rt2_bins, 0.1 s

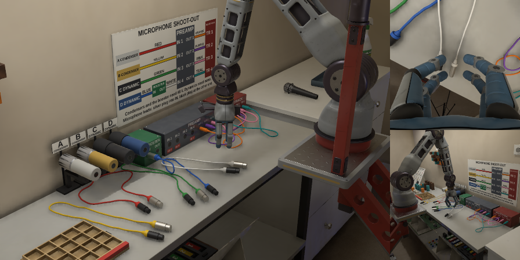R 605 30 100, 2 0 -100, 62 -79 1, 31, tips 19 -23 146, 18 24 147, -18 24 147, -18 -23 147. Base. Camera -308 1359 866, 56 -72 -41, -79 -62 0

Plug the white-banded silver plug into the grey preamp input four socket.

0 122 122 126 128 129 106 193 128 128 128 128 128 128 128 128 128 128 128 128 128 128 128
